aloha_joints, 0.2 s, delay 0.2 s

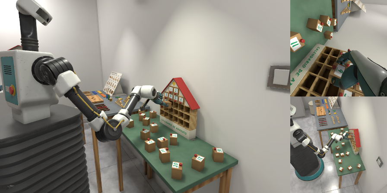R joints 21 28 106 29 -57 -68, 612 -381 189, 68 -49 -54, 57 82 -2, 40, tips 15 19 124, 24 74 125, 6 74 125, -10 42 56, -22 42 51. Torso joints 284. Base. Camera -318 -856 506, 80 54 -24, 56 -83 -2
[0.368, 0.488, 1.849, 0.508, -0.989, -1.187, 0.42, 0.015, 0.019, 0.124, 0.024, 0.074, 0.125, 0.006, 0.074, 0.125, -0.010, 0.042, 0.056, -0.022, 0.042, 0.051, 0.284, 0.000, 0.000, 0.000]

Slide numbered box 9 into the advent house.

[0.422, 0.466, 1.799, 0.511, -1.003, -1.218, 0.26, 0.015, 0.036, 0.121, 0.022, 0.065, 0.123, 0.006, 0.066, 0.123, -0.011, 0.042, 0.057, -0.022, 0.042, 0.050, 0.284, 0.000, 0.000, 0.000]
